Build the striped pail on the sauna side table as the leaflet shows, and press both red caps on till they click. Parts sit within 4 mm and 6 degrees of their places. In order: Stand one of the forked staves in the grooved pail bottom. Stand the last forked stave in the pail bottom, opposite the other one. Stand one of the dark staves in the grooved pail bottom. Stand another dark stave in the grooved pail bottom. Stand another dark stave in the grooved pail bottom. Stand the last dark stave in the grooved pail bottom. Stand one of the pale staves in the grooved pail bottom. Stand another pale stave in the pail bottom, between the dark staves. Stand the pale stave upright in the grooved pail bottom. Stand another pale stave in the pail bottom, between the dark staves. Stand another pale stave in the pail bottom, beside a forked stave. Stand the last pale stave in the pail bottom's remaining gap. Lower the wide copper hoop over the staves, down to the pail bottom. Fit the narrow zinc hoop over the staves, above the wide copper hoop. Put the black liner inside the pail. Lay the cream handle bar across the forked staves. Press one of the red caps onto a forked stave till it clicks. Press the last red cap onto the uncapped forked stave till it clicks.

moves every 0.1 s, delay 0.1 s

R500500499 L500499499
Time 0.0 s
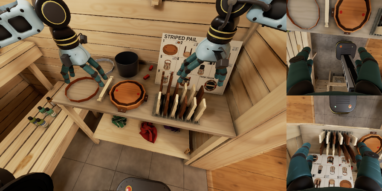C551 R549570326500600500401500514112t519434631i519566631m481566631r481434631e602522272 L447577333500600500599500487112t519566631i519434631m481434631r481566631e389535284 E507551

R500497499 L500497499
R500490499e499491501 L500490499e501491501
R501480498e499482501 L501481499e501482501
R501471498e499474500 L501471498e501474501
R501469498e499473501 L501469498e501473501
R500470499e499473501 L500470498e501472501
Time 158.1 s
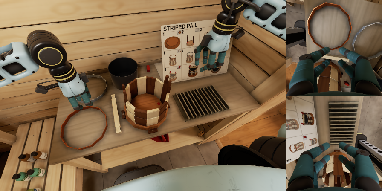C555 R561579343500600500525500403021t518481631i519519631m481519631r481481631e612540288 L444596313500600500459500591022t519519631i519481631m481481631r481519631e387545262 E485554

Lt500556495i500442494m500445495r500558494
Lt500559485i500438484m500436482r500562484
Lt500544480i500451478r500549478
Lt500524483m500471482r500528482
Lt500510491i500487490r500513490
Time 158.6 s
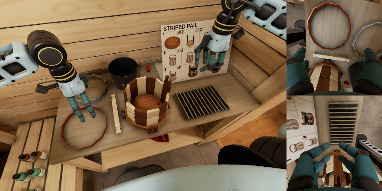C555 R561579343500600500525500403021t518481631i519519631m481519631r481481631e612540288 L444596313500600500459500591112t519588618i519414619m481415620r481586619e387545262 E485554

hold
Lt500498502i500504503m500504503r500496503
L498503497t500494504m500506504
L496508495500501500500r500494504
L491519490500502500500i500505503m500505503r500495503
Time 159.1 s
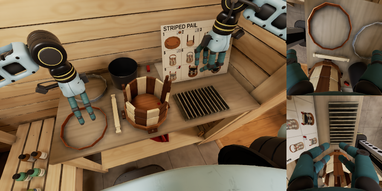C555 R561579343500600500525500403021t518481631i519519631m481519631r481481631e612540288 L444597312500600500459500591112t519587619i519412618m481413618r481588618e386546261 E485554

L486529486500504500500i500504503m500504503r500496503
L481542481500506500500i500501501m500502501r500498501
L478551477500507500500t500497502i500504502m500505503r500496503
L479553477500507500500t500499501i500501500m500500499r500500499
L482549479500506500500i500500499m500499499r500501499
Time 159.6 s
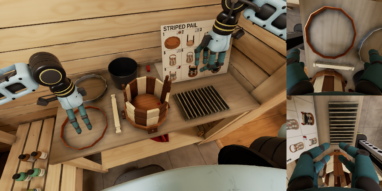C555 R561579343500600500525500403021t518481631i519519631m481519631r481481631e612540288 L437612306500600500465500594112t519584620i519416620m481417621r481584621e381553253 E485554

L488538486500504500500t500501499
L494527492i500499499
L498515497
hold
hold
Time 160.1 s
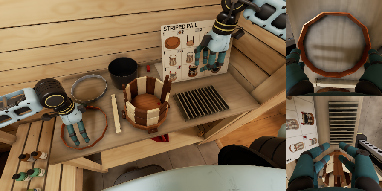C555 R561579343500600500525500403021t518481631i519519631m481519631r481481631e612540288 L433625302500600499470500595112t519585619i519416620m481416620r481585619e379557249 E485554

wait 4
L500499500
hold
hold
hold
L500507499500501500500
L500515500500502500500
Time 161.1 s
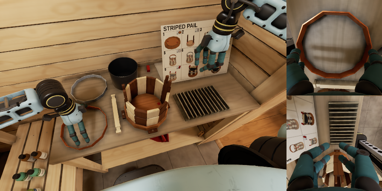C555 R561579343500600500525500403021t518481631i519519631m481519631r481481631e612540288 L433626302500600500470500595112t519585620i519416620m481416620r481585619e380557250 E485554

L500521500e503506504
L500521500500502500500e503506504
L500515499e502503503
hold
L500502499501501500500
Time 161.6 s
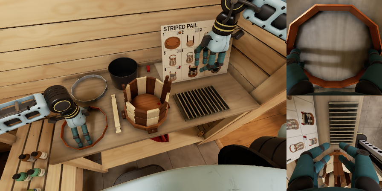C555 R561579343500600500525500403021t518481631i519519631m481519631r481481631e612540288 L433633302500600499472501596112t519585620i519416620m481416620r481585619e381559251 E485554

hold
hold
hold
Lt500510493i500489493m500489493r500510493
hold
hold
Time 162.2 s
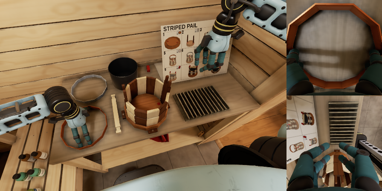C555 R561579343500600500525500403021t518481631i519519631m481519631r481481631e612540288 L433633302500600500473500596112t519587619i519413620m481413620r481587619e380559251 E485554

Lt500509492i500491492m500491492r500508493
Lt500510491i500489490m500489490r500510492
Lt500512489i500488488m500488488r500511490
L499497499t500513488i500487486m500487486r500512488
L499490499t500514487i500485485m500485485r500513487
L494483497t500514485i500483482m500483482r500514485
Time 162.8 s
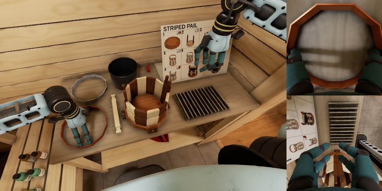C555 R561579343500600500525500403021t518481631i519519631m481519631r481481631e612540288 L433632302500600499473501596112t519590617i519416622m481416622r481590618e380559250 E485554

L484479492t500514485i500480478m500480478r500513485
L473481487500501500500t500514484i500478476m500478476r500514484
L465487484t500515483i500477474m500477474r500515483
L465495485500501500500t500516482i500476472m500476472r500516482
L471504487t500517480i500474469m500474469r500516481
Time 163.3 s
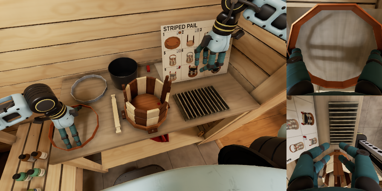C555 R561579343500600500525500403021t518481631i519519631m481519631r481481631e612540288 L423626298500600500474500597112t519589618i519415621m481415621r481589618e376556240 E485554

L481510491t500518478i500474467m500474467r500518478
L490510495t500520476i500475468m500475468r500519477
L496507498r500520475
L499503499t500519477i500475469m500475469r500521474
Li500475469m500475469r500522473
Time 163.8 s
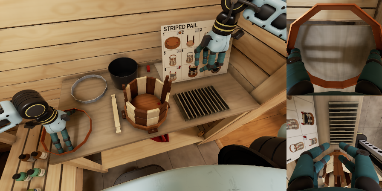C555 R561579343500600500525500403021t518481631i519519631m481519631r481481631e612540288 L418630296500600500474500597112t519589619i519415621m481415621r481589618e375556236 E485554

L501499499500501500500t500518478r500522471
Lt500517479i500474468m500474468r500523470
L500499499t500516480i500474468m500474468
Lt500515482i500474468m500474468
Lt500514483i500474468m500474468
Lt500513484i500474468m500474468
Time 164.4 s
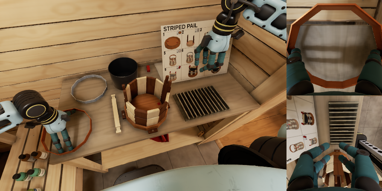C555 R561579343500600500525500403021t518481631i519519631m481519631r481481631e612540288 L418630296500600500475500597112t519589618i519415621m481415621r481589618e375556236 E485554

Lt500512485i500474468m500474468
Lt500512485i500474468r500523470
L500502499t500512485m500475468
L500506499t500512484r500524469
L501509499t500513485m500475469
L501509499t500513484
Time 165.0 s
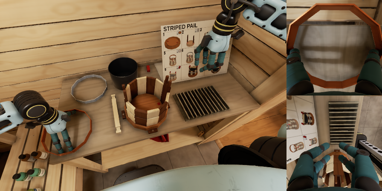C555 R561579343500600500525500403021t518481631i519519631m481519631r481481631e612540288 L418631296500600500475500597112t519587620i519413620m481413620r481587619e375557236 E485554

L501506499t500514484i500476469m500476469r500525468
L500503499t500514483i500477470m500477470r500527466
Lt500514483i500477470
Lt500514483i500477470
Lt500514483i500477470
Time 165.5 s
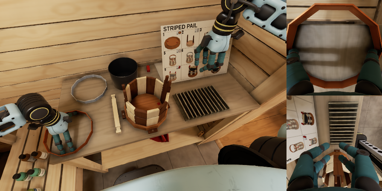C555 R561579343500600500525500403021t518481631i519519631m481519631r481481631e612540289 L418633296500600501475499597112t519586621i519412619m481412619r481586620e375557236 E485554

Lt500514483i500477469r500527465
Rt500502500i500496499m500497500r500504499 L500500499t500497498i500501498m500501498r500501497
Rt500505498i500491497m500492497r500509497 Lt500496500i500506502m500506502r500496501
Rt500501499i500497499m500498499r500503499 Li500508504m500508504r500493503
Rt500499501i500502501m500502501r500498501 Lt500489507i500513508m500513508r500489507
R498496498 L500496499t500487508i500512508m500512508r500489507
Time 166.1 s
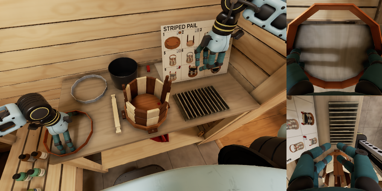C555 R561579343500600500525500403015t518484630i519514630m481515630r481486630e612540288 L418633296500600500475500597112t519580622i519419622m481419622r481581622e375557236 E485554

R495492496 L500490499t500488508i500512508m500512508r500487508
R483488493 L496480498t500487506i500512507m500513507r500487507
R467486487 L489468496t500488504i500513505m500513505r500488505
R450486481 L476463493t500489501i500513502m500513502r500488502
R436488476 L460469488500500499500t500487501i500511501m500512501r500488501
